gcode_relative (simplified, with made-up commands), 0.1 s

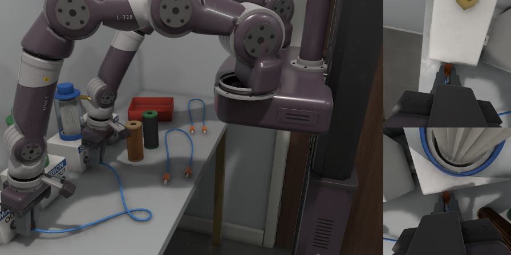R 496 106 838, 21 -1 -98, 0 -100 1, 14. L 494 399 838, 21 1 -98, 0 -100 -1, 14. Base. Camera -32 875 1382, 26 -86 -44, -96 -30 0

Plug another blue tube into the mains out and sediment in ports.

T1 G91 G1 X2.9 Y-0.1 Z0.3 A0.0 B0.0 C0.0 S0.0
T2 G91 G1 X2.9 Y0.2 Z0.0 A0.0 B0.0 C0.0 S0.1
